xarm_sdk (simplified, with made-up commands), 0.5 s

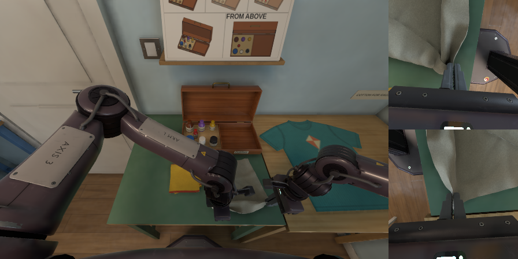R 293 -283 848, 0 15 -99, 100 -1 0, 3. L 277 -101 839, 0 -15 -99, -100 0 0, 2. Base. Head 0 48. Camera 133 -4 1434, 67 0 -75, 0 -100 0
right.set_servo_cartesian([292.8, -283.4, 848.1, -179.8, -8.8, 89.6])
right.set_gripper_position(19)
left.set_servo_cartesian([276.7, -100.8, 838.6, -179.8, -8.6, -90.0])
left.set_gripper_position(14)
base.move(0.0, 0.0, 0.0)
head.move(0.0, 48.0)

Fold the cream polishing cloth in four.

right.set_servo_cartesian([340.8, -284.8, 928.0, -179.8, -14.8, 89.5])
right.set_gripper_position(39)
left.set_servo_cartesian([329.1, -98.9, 927.0, -179.8, -14.2, -90.2])
left.set_gripper_position(0)
base.move(-0.1, -0.1, 0.0)
